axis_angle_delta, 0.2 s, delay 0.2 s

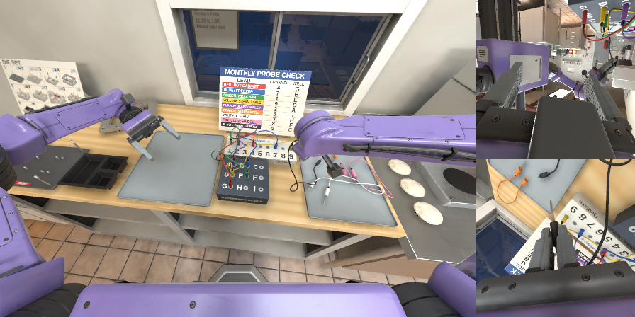R 480 -226 205, 54 -31 -78, -42 71 -57, 11. L 476 235 218, -56 -74 -37, 76 -64 13, 94. Base. Head 0 52. Camera 126 0 595, 62 0 -78, 0 -100 0

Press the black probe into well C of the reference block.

right position: -1.0 9.8 -1.4; rotation: 0.71 -0.39 -0.58 40.1; gripper: 0.0
left position: 0.0 0.0 0.0
base: 0.0 0.0 0.0
head: 0.0 -0.1
